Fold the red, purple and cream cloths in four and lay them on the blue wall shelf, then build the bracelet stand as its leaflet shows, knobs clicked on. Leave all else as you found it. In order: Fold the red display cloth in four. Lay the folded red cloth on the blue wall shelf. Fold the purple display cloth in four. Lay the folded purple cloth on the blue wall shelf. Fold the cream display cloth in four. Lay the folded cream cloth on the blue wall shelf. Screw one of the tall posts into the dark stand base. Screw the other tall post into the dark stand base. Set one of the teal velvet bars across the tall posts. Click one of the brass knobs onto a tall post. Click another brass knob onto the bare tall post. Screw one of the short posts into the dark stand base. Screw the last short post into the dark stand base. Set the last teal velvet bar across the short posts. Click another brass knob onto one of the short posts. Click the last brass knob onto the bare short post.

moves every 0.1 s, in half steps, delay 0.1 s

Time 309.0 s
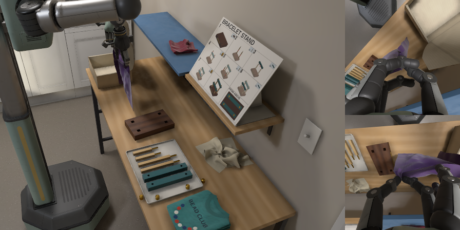C538 R444695609509599504460500592001t500488645i523577645m500506645r477577645e459600541 L425694654507600497535500594001t500509644i523518615m500491646r477518615e382597712

hold
hold
hold
hold
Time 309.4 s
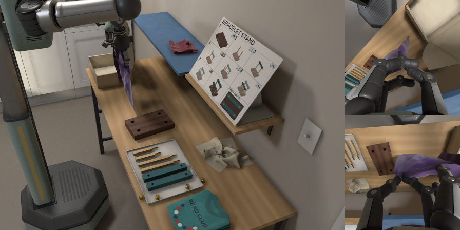C538 R444695609509599504460500592001t500488645i523577645m500506645r477577645e459600541 L425694654507600497535500594001t500509644i523518615m500491646r477518615e382597712

hold
hold
hold
hold
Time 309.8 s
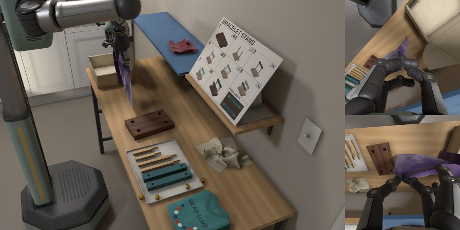C538 R444695609509599504460500592001t500488645i523577645m500506645r477577645e459600541 L425694654507600497535500594001t500509644i523518615m500491646r477518615e382597712

hold
hold
hold
hold
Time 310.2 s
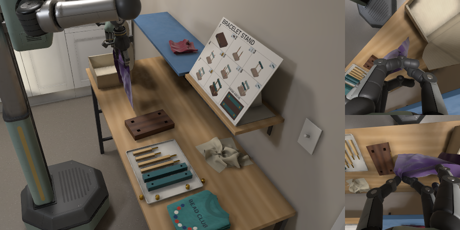C538 R444695609509599504460500592001t500488645i523577645m500506645r477577645e459600541 L425694654507600497535500594001t500509644i523518615m500491646r477518615e382597712

hold
hold
hold
hold
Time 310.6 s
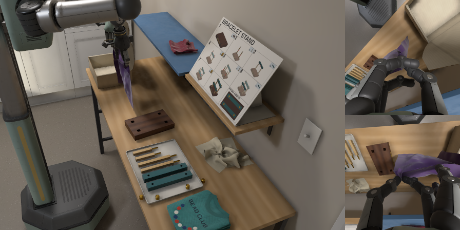C538 R444695609509599504460500592001t500488645i523577645m500506645r477577645e459600541 L425694654507600497535500594001t500509644i523518615m500491646r477518615e382597712

hold
hold
hold
hold
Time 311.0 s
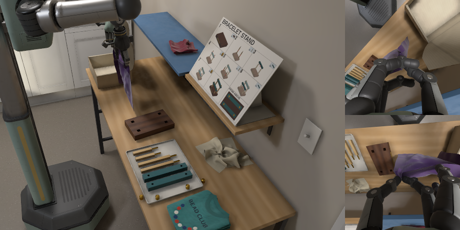C538 R444695609509599504460500592001t500488645i523577645m500506645r477577645e459600541 L425694654507600497535500594001t500509644i523518615m500491646r477518615e382597712

hold
hold
R496498496 L496498496
R491500495e497486503 L491500495
R487500490e496482504 L486500492
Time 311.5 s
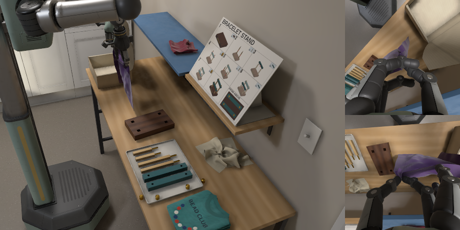C538 R444695609509599504460500592001t500488645i523577645m500506645r477577645e459600541 L425694654507600497535500594001t500509644i523518615m500491646r477518615e382597712

R481500488499500501500e497482500 L480500489
R474500484e496480502 L475502485501500501500
R471502481499500501500e494476503 L471504481e510490490
R470504480499500504500e497486500 L468504478501500501500e508478486
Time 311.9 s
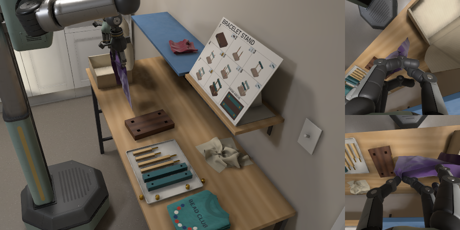C538 R440695606509600504460500592001t500488645i523577645m500506645r477577645e458595542 L421694651506600498535500594001t500509644i523518615m500491646r477518615e382597712

R468506481e500498497 L467506480500500503500e508486488
R468506481 L468506481
R468506481499500501500 L467506483
R470506483497500503500 L467508483501500501500
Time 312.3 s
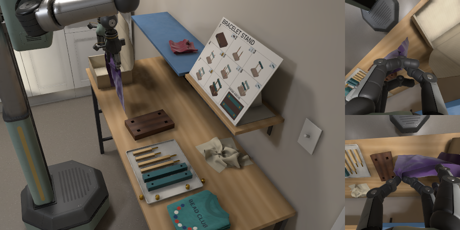C538 R433697602507600503460500592001t500488645i523577645m500506645r477577645e458593542 L414696647505600498535500594001t500509644i523518615m500491646r477518615e384594710

R470508483 L468508484
R470508483500500503500 L468508481
R470508483 L467508480500500503500
R471510484 L468510481
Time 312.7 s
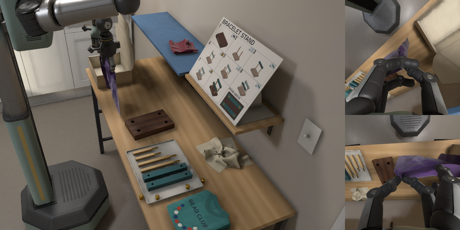C538 R427699599505600502460500592001t500488645i523577645m500506645r477577645e458595542 L407698644504600499535500594001t500509644i523518615m500491646r477518615e386596708

R473512485 L468510484
R476510488 L473510488
R481506491 L478508491
R487504493 L484504493
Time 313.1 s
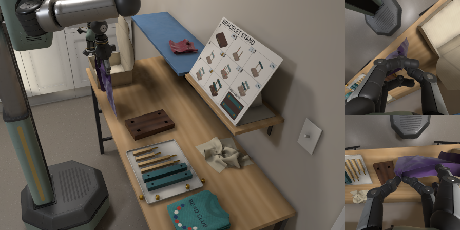C538 R422701596505600502460500592001t500488645i523577645m500506645r477577645e459597543 L402700641503600499535500594001t500509644i523518615m500491646r477518615e389598706

R490502496 L490502496
Le500496497
R496500499 L497500497
hold
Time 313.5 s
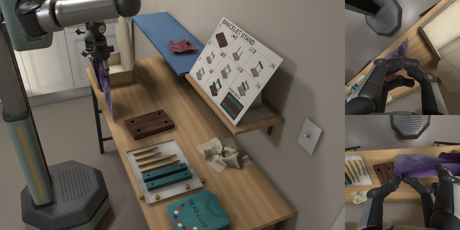C538 R420702595505600502460500592001t500488645i523577645m500506645r477577645e459598543 L400701640503600499535500594001t500509644i523518615m500491646r477518615e389598706

hold
hold
hold
hold
